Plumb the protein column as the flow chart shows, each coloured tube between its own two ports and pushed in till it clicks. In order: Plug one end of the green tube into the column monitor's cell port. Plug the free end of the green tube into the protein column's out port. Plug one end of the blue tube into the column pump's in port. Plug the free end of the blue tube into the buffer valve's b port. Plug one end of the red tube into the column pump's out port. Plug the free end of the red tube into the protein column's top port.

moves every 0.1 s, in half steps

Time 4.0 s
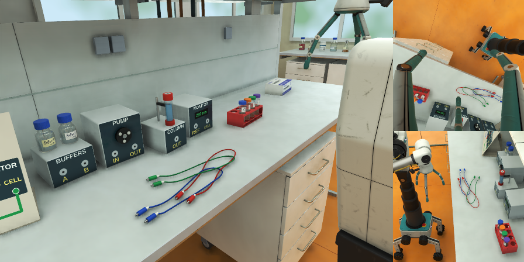C522 R605535452500600500423500436175t500404700i583548700m417548700e680485411

R498498498t500502500i498499500m502499500
Rt500506500i494496501m506496501
Rt500524505i477487506m523487506
Rt500527506i476486506m524486506
R499496496t500527504i476486504m524486504
Rt500527502i476486502m524486502
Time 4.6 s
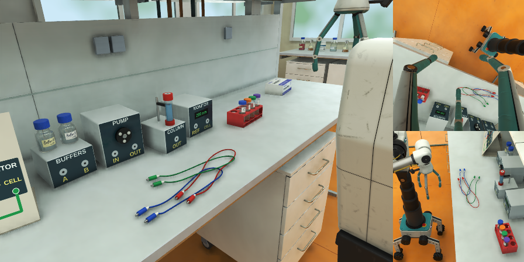C522 R605535452500600500423500436118t500434705i557533706m443533706e680485411

Rt500527501i476486501m524486501
Rt500527499i477487499m523487499
Rt500527497i484491498m516491498
Rt500527495i489494497m511494497
Rt500526493i492496496m508496496
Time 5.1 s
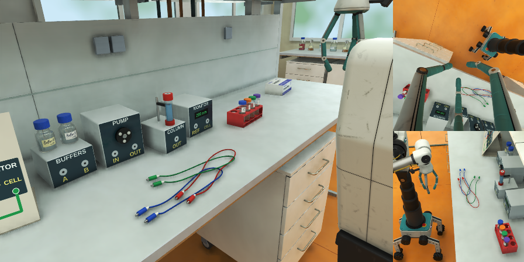C522 R605535452500600500423500436040t500480703i525515704m475515704e680485411

Rt500525492i493496496m507496496
Rt500524490i495497496m505497496
Rt500524489i497498498m503498498
Rt500523487
Rt500521486
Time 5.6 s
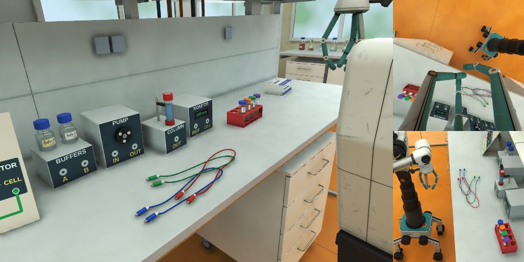C522 R605535452500600500423500436028t500521686i517510700m483510700e680485411

Rt500520484
R497494495t500519483
Rt500517483
Rt500512485
R497496495t500506490
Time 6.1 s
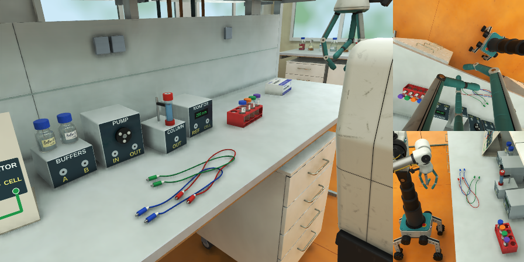C522 R605535452500600500423500436048t500551659i517510699m483510699e680484411

hold
Rt500501498
hold
R495500495500498502500
R487504494497494504500
R473510489494488509500e503516509
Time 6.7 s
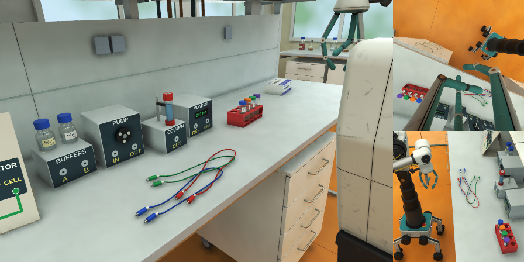C522 R604535452499600499424499435049t500553654i517510699m483510699e680485411

R458514485489480516500e500520514
R441518480484474524500e499526520
R426522473480468531500e497538528
R410522466477462539500e496546534
R397520460475458549500e496554536
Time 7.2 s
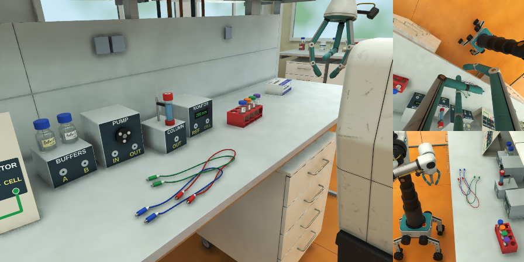C522 R590539446483598486440478423049t500553654i517510699m483510699e679490417

R384512454474456556500e493560539
R375504450473456564500e489568543
R369492449471456572500e487570542
R362480452470462580500e483574542
R361466460471468588500e479582541
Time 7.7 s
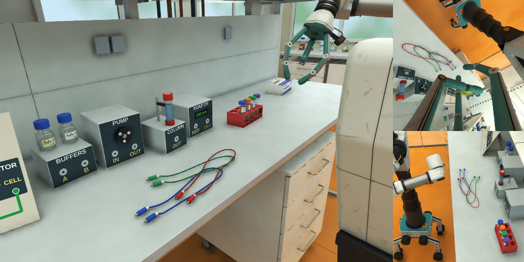C522 R562539434450575456487444418049t500553654i517510699m483510699e675505427

R360454474470478592500e475586538
R363448493469490594500
R365450515468504592500
R370460538467518588500e463596528
R374478561466530579500e460602521
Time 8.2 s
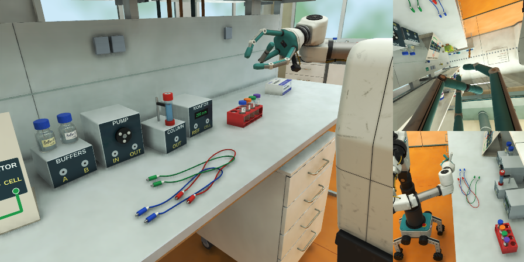C522 R531525433421517441536435433049t500553654i517510699m483510699e667529437

R378510582466542565500e457604515
R380550593465552551500e452614506
R378598593464558532500e450618497
R376646582461558512500e443624490
R374688561459552491500e438622483
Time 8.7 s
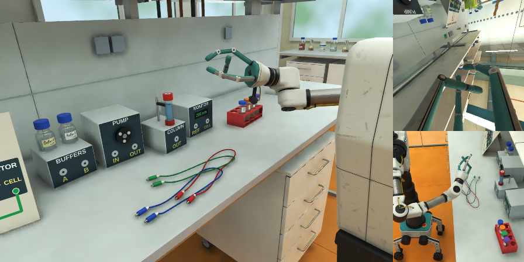C522 R504535454407474473537432437049t500553654i517510699m483510699e655554439

R376714533454542474500e432612480
R380718504450528463500e428594483
R383704472447512456500e424572495
R386668442452498451500e419542512
R399612428462486451500
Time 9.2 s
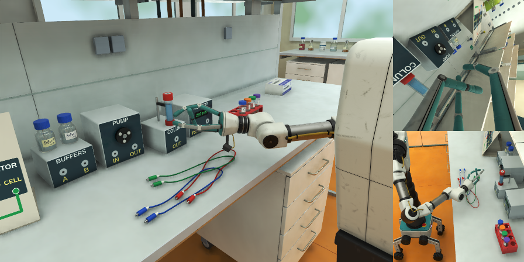C522 R477579457400492496508408462049t500553654i517510699m483510699e637573438

R420556425476480453500
R443520433487478455500e444448555
R462506439493476458500e452436557
R474502441497476459500e456426555
R486502439499476461500e459422552
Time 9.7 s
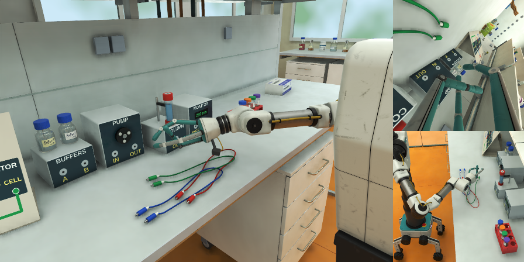C522 R464590442405522480484405472049t500553654i517510699m483510699e624566448

R496502440501478462500e462422546
R506504444501478462500e467426541
R515504450501478462500e470428535
R520504453502480464500e473432530
R526502458504482466500e479436525
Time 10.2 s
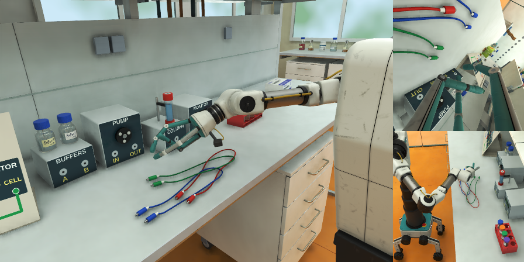C522 R466593430418547466463413468049t500553654i517510699m483510699e617551456

R531502463503484468500e480440521
R532502469503484470500e485446518
R533500473504486474500e487450514
R532500477504488476500e488454512
R530500481504490478500e492462509
